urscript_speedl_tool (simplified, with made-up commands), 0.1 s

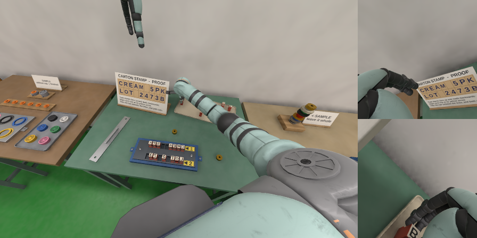R 35 535 601, 0 100 0, 21 0 98, 15, tips 12 24 105, 20 51 106, 5 51 106. L -101 101 346, 0 100 0, 39 0 -92, 81, tips 13 10 103, 20 -89 104, 5 -89 105. Base. Head -23 47. Camera 571, 2 77 63, 100 -3 0

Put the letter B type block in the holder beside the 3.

right: speedl(in_tool([-0.002, 0.003, -0.009, 0.00, 0.00, 0.00]), a=5)
right: rq_move(254)
right: set_thumb([0.005, 0.033, -0.016])
right: set_index([-0.002, -0.021, -0.007])
right: set_middle([0.002, -0.019, -0.007])
left: speedl(in_tool([0.000, 0.000, 0.000, 0.00, 0.00, 0.00]), a=5)
left: rq_move(0)
left: set_thumb([0.000, 0.000, 0.000])
left: set_index([0.000, 0.000, 0.000])
left: set_middle([0.000, 0.000, 0.000])
set_base([0.000, 0.000, 0.00])
set_head([0.00, 0.00])
